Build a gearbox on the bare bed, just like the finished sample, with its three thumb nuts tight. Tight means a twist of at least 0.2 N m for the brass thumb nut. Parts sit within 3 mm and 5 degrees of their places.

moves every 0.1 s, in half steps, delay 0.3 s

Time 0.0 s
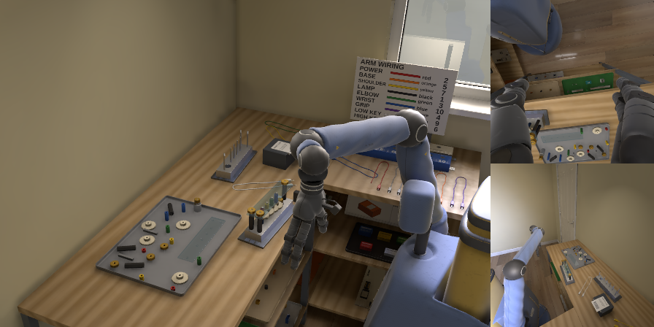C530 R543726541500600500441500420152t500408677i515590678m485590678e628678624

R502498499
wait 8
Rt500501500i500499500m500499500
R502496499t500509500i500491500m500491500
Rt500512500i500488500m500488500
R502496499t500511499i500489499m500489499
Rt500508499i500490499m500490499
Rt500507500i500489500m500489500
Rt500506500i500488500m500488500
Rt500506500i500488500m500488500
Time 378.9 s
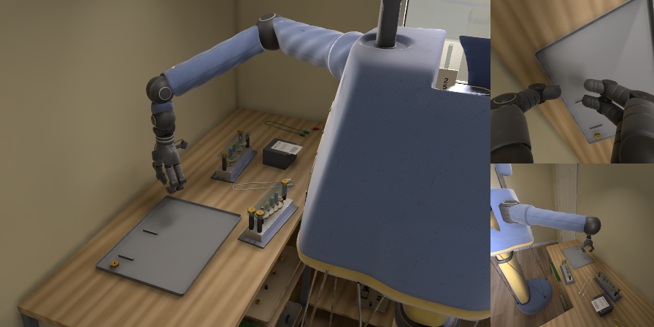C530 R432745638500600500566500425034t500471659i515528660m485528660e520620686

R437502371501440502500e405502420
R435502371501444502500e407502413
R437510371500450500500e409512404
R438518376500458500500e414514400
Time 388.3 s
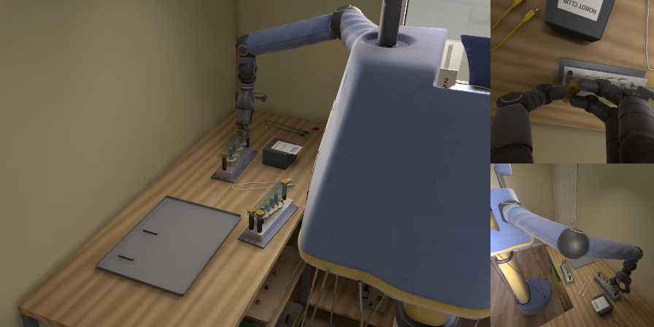C530 R503745758500600499472499404009t500481659i515519660m485506659e587617703

hold
hold
hold
hold
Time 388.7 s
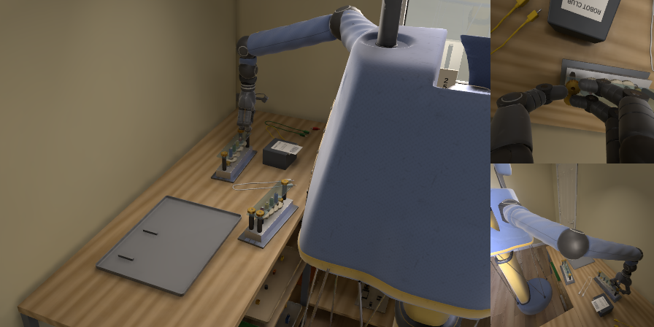C530 R503746759500600500472500404009t500481659i515519660m485506659e588617703

hold
R501494496
hold
R501494496
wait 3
R499500498
R499504498
R499506498
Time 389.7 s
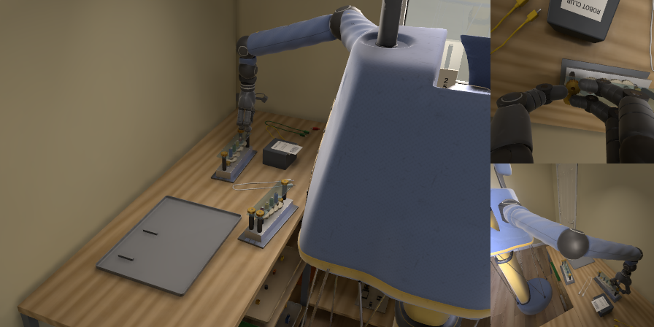C530 R503746758500600500472500404009t500481659i515519660m485506659e588617703

R501506496
R501506496
R501504496
R501496498i500494497m500499499
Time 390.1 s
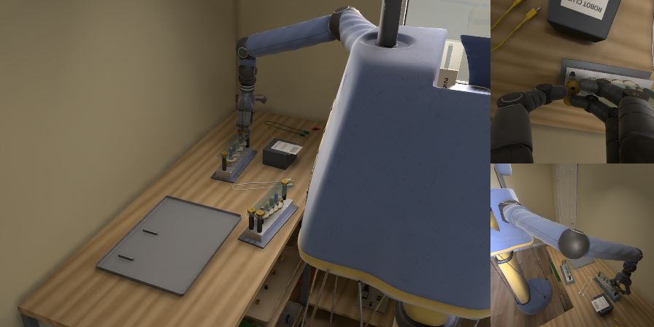C530 R503748759500600500472500404009t500481659i515519660m485506659e587618703

Rt500505498i500493497
hold
Rm500499499
hold
hold
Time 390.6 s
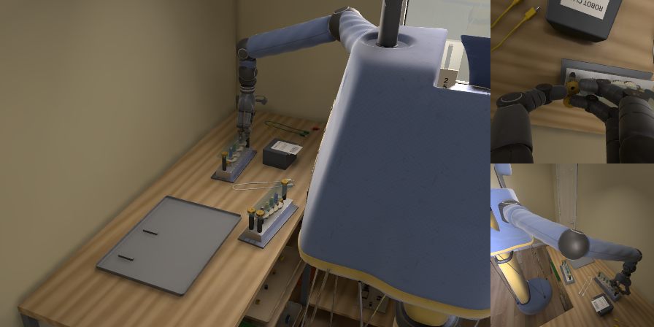C530 R503748759500600500472500404009t500481659i515519660m485506659e587618703

hold
R499496496t500502499i500497499
Rt500499500i500501500
Rt500498500i500502500m500502500
Rt500497500i500503500m500504500
Rt500495500i500505500m500508501
Rt500488501i500513500m500521501
Rt500488500i500513501m500522501
Ri500508500
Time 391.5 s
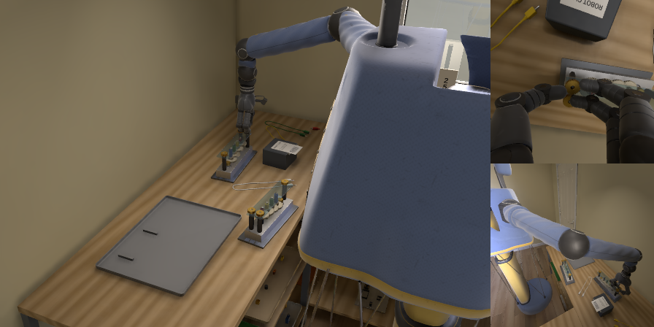C530 R502748759500600500472500404013t500479659i515521660m485508658e586618703

Ri500502499
Rm500504500
hold
hold
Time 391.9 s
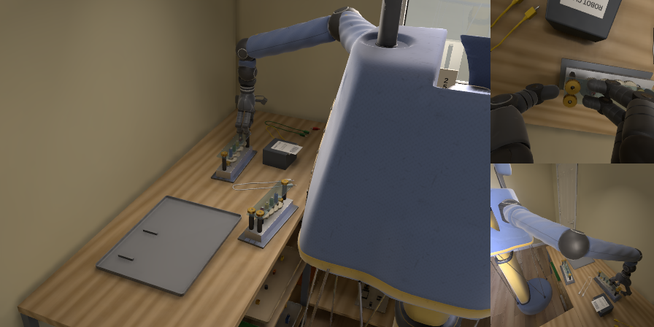C530 R502748758500600500472500404042t500467659i515533661m485530660e586618703

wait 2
R503492495
R507486494
R507486494498522507500
R505490496494554514500
R506496498488576516500
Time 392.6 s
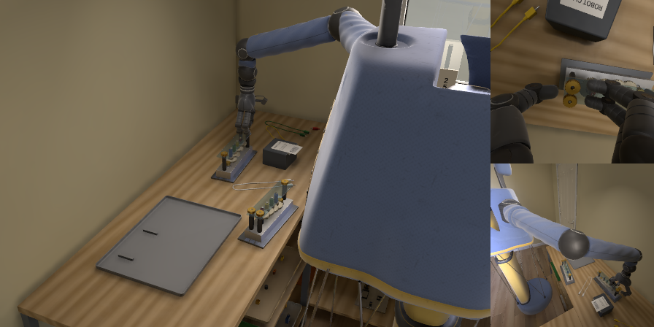C530 R503748758500600500472500404044t500466659i515532660m485532660e587618703

R506498498484582517500
R503502497480582518500
R503508497478580517500
R501510498483560513500
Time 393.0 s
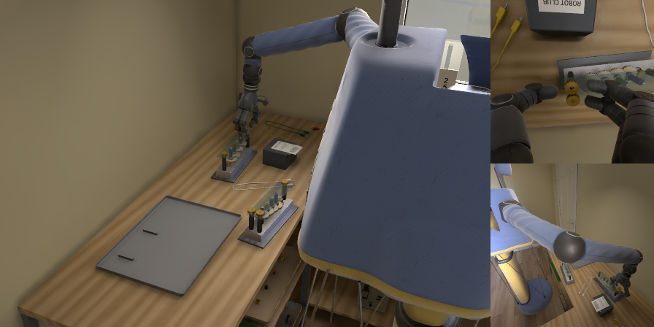C530 R503746758492600497443493418044t500466659i515532660m485532660e594619703

R501504498492528507500
hold
hold
hold
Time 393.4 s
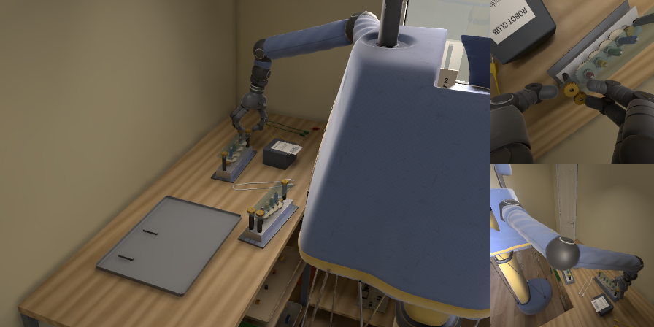C530 R503749758478597492410477463044t500466659i515532660m485532660e602621702

hold
hold
R483496520e455506503
R465496536e428508503
R455496516
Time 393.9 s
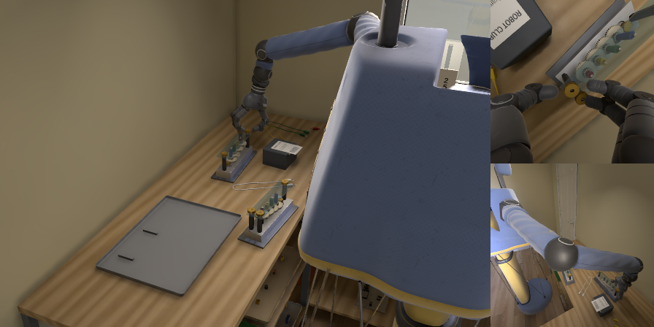C530 R503749758478597491410476464044t500466659i515532660m485532660e603621702

R468498482
R499494469
R527492473
R531494472
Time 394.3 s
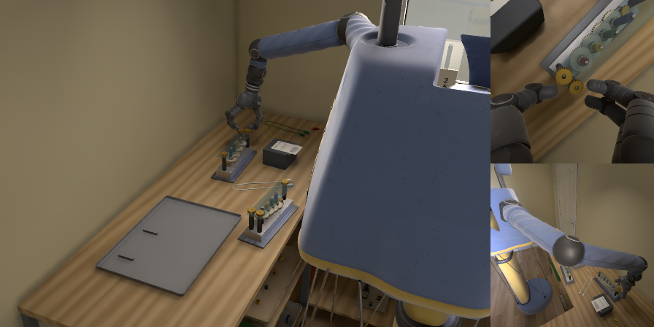C530 R497749762478597491410476464044t500466659i515532660m485532660e594622703

R518496468t500502499
R503498468
R495498470t500504498
R485496469
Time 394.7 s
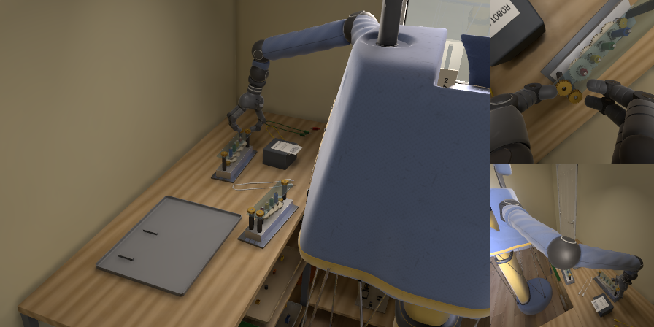C530 R500749756477597491410476463045t500464660i515532660m485532660e601621702

R483496470t500505498
R500496473
R525496486t500505499
R537496525t500501500
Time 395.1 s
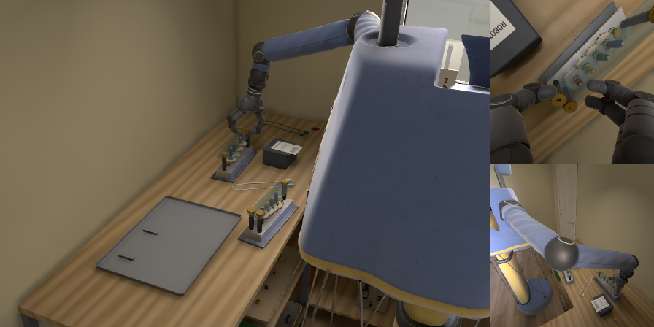C530 R499749750478597491410476464045t500465658i515532660m485532660e602621702

R527496563t500499501
R492496571t500498501
R460498556t500498501
R453496516
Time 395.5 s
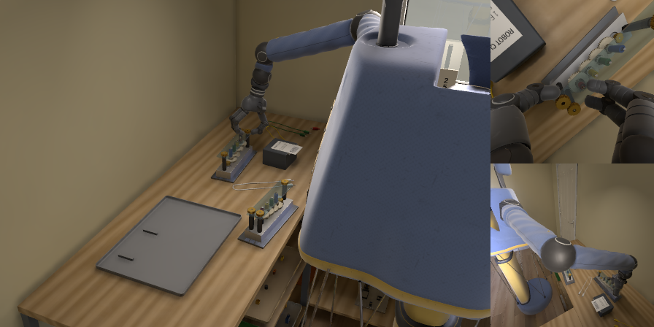C530 R503749755477597491410476463041t500469658i515532660m485532660e604621702

R468494482
R499492469e506498498
R525494472e522492498
R529496471
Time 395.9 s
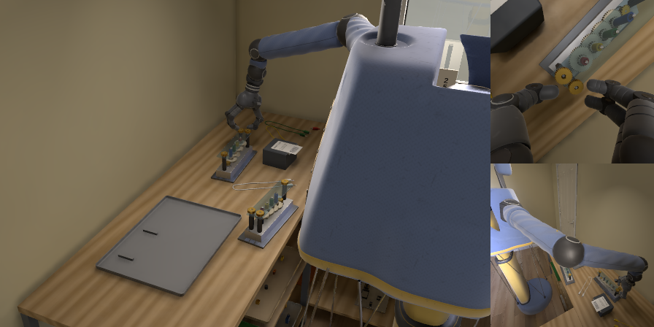C530 R496749761478597491410476464043t500467659i515532660m485532660e594623702

R518496468
R503498468
R495498470t500503499
R485498469
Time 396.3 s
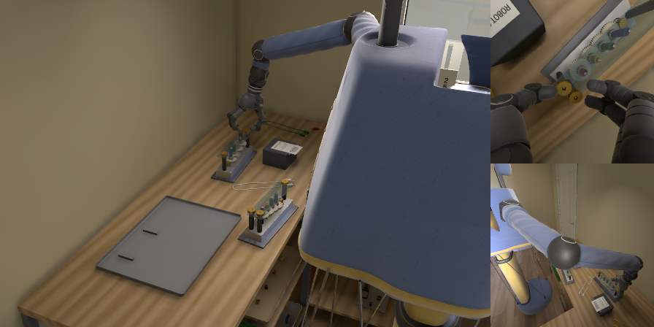C530 R500748757478597491410476463045t500465659i515532660m485532660e600621702

R480498468t500504499
R498496471t500505499
R525496486
R537496525t500501500
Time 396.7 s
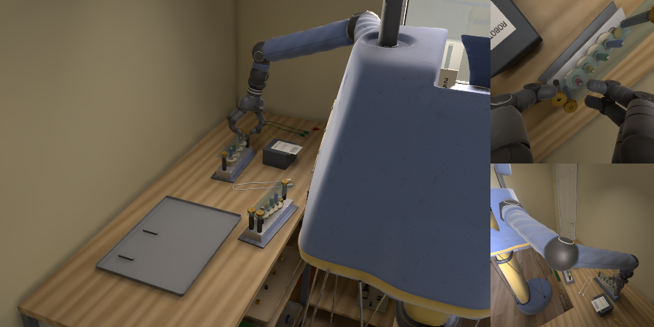C530 R499749750478597491410476464045t500464659i515532660m485532660e602621702

R526496561t500499500
R492496571
R462496555t500498500
R451496517
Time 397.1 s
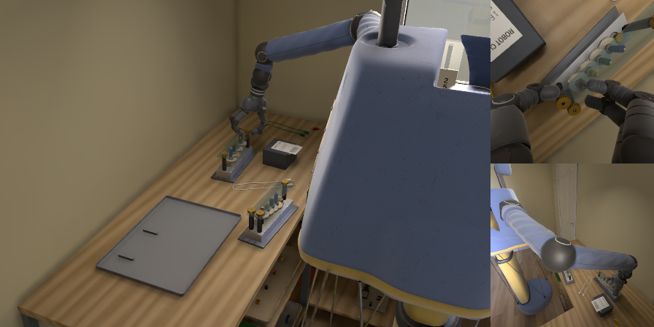C530 R503749755477597491410476463041t500468658i515532660m485532660e604621702

R466496483
R499494469
R527494471
R529496473t500501500
